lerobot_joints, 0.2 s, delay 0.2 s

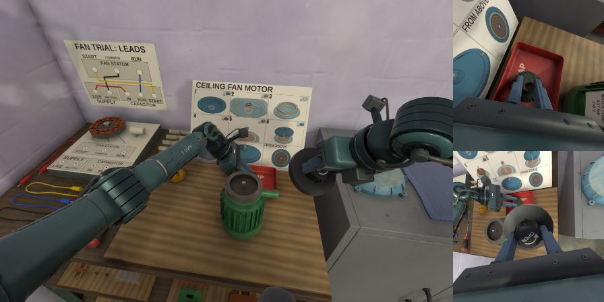R joints 82 49 -79 123 -113 71 -118, 471 -109 255, 47 30 -83, 27 -94 -19, 48. L joints 57 8 -45 35 -100 67 -75, 627 46 50, 11 -65 -75, -99 -16 0, 23. Torso joints 460. Base. Head 12 40. Camera 113 17 577, 75 15 -64, 20 -98 0
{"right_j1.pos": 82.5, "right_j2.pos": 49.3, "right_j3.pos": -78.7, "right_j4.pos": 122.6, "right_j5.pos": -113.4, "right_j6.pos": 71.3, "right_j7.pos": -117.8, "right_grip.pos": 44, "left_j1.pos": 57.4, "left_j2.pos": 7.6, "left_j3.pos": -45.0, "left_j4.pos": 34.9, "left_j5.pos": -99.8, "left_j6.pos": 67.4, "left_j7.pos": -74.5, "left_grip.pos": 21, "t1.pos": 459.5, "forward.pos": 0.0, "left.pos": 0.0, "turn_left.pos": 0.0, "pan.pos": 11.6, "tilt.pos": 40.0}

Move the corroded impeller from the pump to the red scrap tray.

{"right_j1.pos": 82.5, "right_j2.pos": 49.3, "right_j3.pos": -78.7, "right_j4.pos": 122.7, "right_j5.pos": -113.4, "right_j6.pos": 71.3, "right_j7.pos": -117.7, "right_grip.pos": 35, "left_j1.pos": 57.4, "left_j2.pos": 6.8, "left_j3.pos": -45.0, "left_j4.pos": 32.8, "left_j5.pos": -99.6, "left_j6.pos": 66.6, "left_j7.pos": -76.1, "left_grip.pos": 0, "t1.pos": 459.6, "forward.pos": -0.2, "left.pos": -0.1, "turn_left.pos": 0.0, "pan.pos": 11.6, "tilt.pos": 40.0}
